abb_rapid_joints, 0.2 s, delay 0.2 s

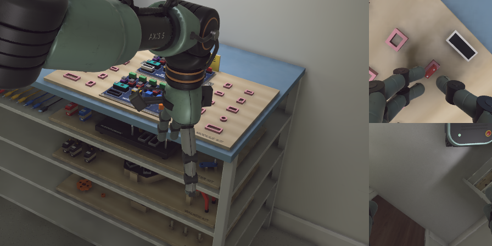R joints -24 88 132 71 -74 -46, 328 -368 1069, 0 0 -100, 0 100 0, 126, tips 0 -75 146, 12 74 147, -12 74 147. L joints -7 46 69 50 -69 -112, 342 570 834, 0 -1 -100, 10 99 -1, 13, tips 0 15 146, 12 -14 146, -12 -14 147. Torso joints 877. Base. Camera 127 -1007 1584, 26 79 -55, 96 -27 6
T_ROB_R: MoveAbsJ [-24.4,87.6,132.1,71.5,-73.6,-45.8], vmax, fine, tool0;
T_ROB_R: g_MoveTo 126.1;
T_ROB_R: Set_thumb [0.0,-74.9,145.6];
T_ROB_R: Set_index [11.5,73.6,146.7];
T_ROB_R: Set_middle [-11.5,73.6,146.7];
T_ROB_L: MoveAbsJ [-7.0,46.0,68.6,50.5,-68.6,-112.5], vmax, fine, tool0;
T_ROB_L: g_MoveTo 12.8;
T_ROB_L: Set_thumb [0.0,15.5,145.5];
T_ROB_L: Set_index [11.5,-14.5,146.4];
T_ROB_L: Set_middle [-11.5,-14.3,146.6];
Set_torso [877.2];
Set_base [0.0,0.0,0.0];

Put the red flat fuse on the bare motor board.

T_ROB_R: MoveAbsJ [-23.9,86.4,132.1,71.1,-74.8,-46.2], vmax, fine, tool0;
T_ROB_L: MoveAbsJ [-5.3,44.1,65.4,48.9,-67.6,-114.3], vmax, fine, tool0;
T_ROB_L: g_MoveTo 13.2;
T_ROB_L: Set_thumb [0.0,15.7,145.6];
T_ROB_L: Set_index [11.5,-14.9,146.9];
T_ROB_L: Set_middle [-11.5,-14.7,147.1];
Set_base [0.1,0.1,0.0];
